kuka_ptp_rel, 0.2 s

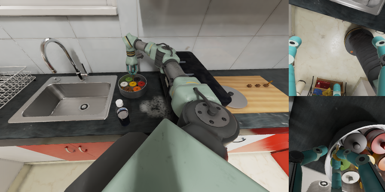R joints 85 48 -81 50 -133 112 11, 590 -489 89, 0 0 -100, -70 72 0, 15, tips 0 -30 146, 8 3 147, -7 3 146. L joints 135 23 -112 63 -104 136 -103, 521 191 436, 0 0 -100, 0 -100 0, 142, tips 0 82 147, 71 -41 147, -71 -41 147. Torso joints 356. Base. Head -48 48. Camera 80 -60 548, 45 -50 -75, -74 -67 0

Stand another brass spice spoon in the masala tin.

R: PTP_REL {A1 -0.71, A2 -0.20, A3 0.26, A4 -0.29, A5 0.17, A6 -0.77, A7 0.28}
R: GRIP(13.4)
